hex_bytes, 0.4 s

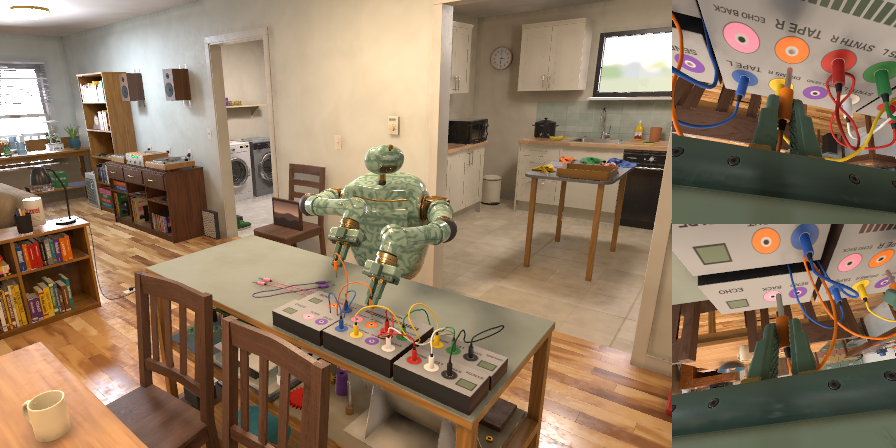R -11 562 1449, -32 76 -57, 86 -2 -51, 13. L 90 620 1264, -37 82 -43, 75 -1 -66, 13. Base. Camera 758, -1 28 96, 100 3 0

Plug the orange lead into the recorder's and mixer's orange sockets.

9BB7F0AD88167F5810FEF8217FD842800800800FFF800800800
